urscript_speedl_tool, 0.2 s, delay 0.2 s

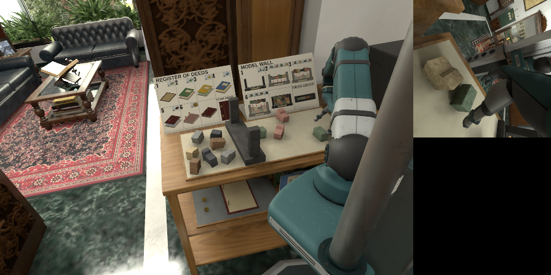R 455 652 906, -40 92 -7, 16 0 -99, 93, tips 15 -7 124, 24 101 126, 7 101 126. Base. Camera 733, -6 59 81, 99 11 0

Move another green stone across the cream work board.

speedl(in_tool([0.032, -0.002, 0.067, 0.00, 0.00, 0.00]), a=5)
rq_move(44)
set_thumb([0.001, 0.017, 0.001])
set_index([0.000, -0.017, 0.001])
set_middle([0.000, -0.015, 0.000])
set_base([0.000, 0.000, 0.00])
